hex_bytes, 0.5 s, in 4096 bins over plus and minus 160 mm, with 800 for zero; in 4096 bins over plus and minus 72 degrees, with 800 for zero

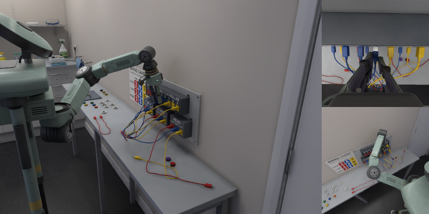R -9 423 1288, 22 97 12, 50 -1 -87, 14. Base. Camera 678, 0 34 94, 100 -1 0

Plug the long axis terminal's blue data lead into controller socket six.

84680980A800809801FFD800800800
